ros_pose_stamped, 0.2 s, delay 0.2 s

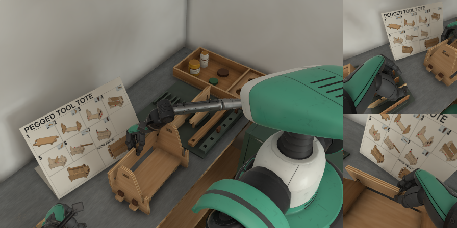R 530 3 123, -14 31 -94, 99 9 -11, 6, tips 14 37 125, 22 57 123, 3 58 123, -12 68 122, -28 71 109. L 439 336 194, -9 -49 -86, -98 17 0, 20, tips 15 -22 124, 15 -71 125, 6 -44 74, -10 -40 66, -21 -39 60. Base. Camera -96 566 1131, 45 -55 -70, -77 -63 0
right_pose: {position: {x: 0.5303, y: 0.0031, z: 0.1226}, orientation: {x: -0.672, y: -0.720, z: -0.067, w: 0.157}}
right_gripper: {position: 0.0058}
right_thumb: {thumb_x: 0.0144, thumb_y: 0.0365, thumb_z: 0.1253}
right_index: {index_x: 0.0218, index_y: 0.0570, index_z: 0.1231}
right_middle: {middle_x: 0.0033, middle_y: 0.0577, middle_z: 0.1225}
right_ring: {ring_x: -0.0123, ring_y: 0.0685, ring_z: 0.1218}
right_little: {little_x: -0.0280, little_y: 0.0712, little_z: 0.1094}
left_pose: {position: {x: 0.4389, y: 0.3358, z: 0.1936}, orientation: {x: 0.621, y: -0.740, z: 0.167, w: 0.200}}
left_gripper: {position: 0.0203}
left_thumb: {thumb_x: 0.0154, thumb_y: -0.0222, thumb_z: 0.1240}
left_index: {index_x: 0.0152, index_y: -0.0714, index_z: 0.1251}
left_middle: {middle_x: 0.0063, middle_y: -0.0437, middle_z: 0.0743}
left_ring: {ring_x: -0.0098, ring_y: -0.0404, ring_z: 0.0658}
left_little: {little_x: -0.0214, little_y: -0.0391, little_z: 0.0597}
base: {forward: 0.0000, left: 0.0000, turn_left: 0.000}

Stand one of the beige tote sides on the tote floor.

right_pose: {position: {x: 0.5305, y: 0.0030, z: 0.1203}, orientation: {x: -0.672, y: -0.720, z: -0.068, w: 0.156}}
right_gripper: {position: 0.0000}
right_thumb: {thumb_x: 0.0144, thumb_y: 0.0537, thumb_z: 0.1193}
right_index: {index_x: 0.0210, index_y: 0.0486, index_z: 0.1197}
right_middle: {middle_x: 0.0039, middle_y: 0.0515, middle_z: 0.1196}
right_ring: {ring_x: -0.0124, ring_y: 0.0687, ring_z: 0.1218}
right_little: {little_x: -0.0279, little_y: 0.0711, little_z: 0.1094}
left_pose: {position: {x: 0.4388, y: 0.3357, z: 0.1935}, orientation: {x: 0.621, y: -0.740, z: 0.167, w: 0.200}}
left_gripper: {position: 0.0199}
left_thumb: {thumb_x: 0.0157, thumb_y: -0.0218, thumb_z: 0.1240}
left_index: {index_x: 0.0151, index_y: -0.0710, index_z: 0.1250}
left_middle: {middle_x: 0.0061, middle_y: -0.0430, middle_z: 0.0740}
left_ring: {ring_x: -0.0098, ring_y: -0.0405, ring_z: 0.0657}
left_little: {little_x: -0.0208, little_y: -0.0394, little_z: 0.0587}
